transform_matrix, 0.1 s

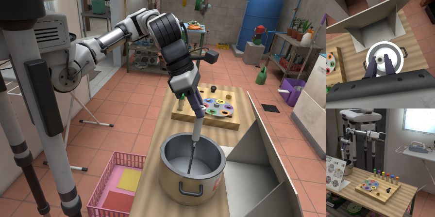R 399 -409 281, 18 -47 -86, -94 -35 -1, 21. Base. Camera -50 -595 570, 70 48 -52, 60 -80 7
matrix: 0.301 -0.936 0.184 0.399 -0.807 -0.352 -0.475 -0.409 0.509 -0.005 -0.861 0.281; gripper: 0.021
base: 0.000 0.000 0.000

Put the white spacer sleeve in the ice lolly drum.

matrix: 0.301 -0.936 0.183 0.400 -0.807 -0.352 -0.475 -0.409 0.509 -0.005 -0.861 0.249; gripper: 0.011
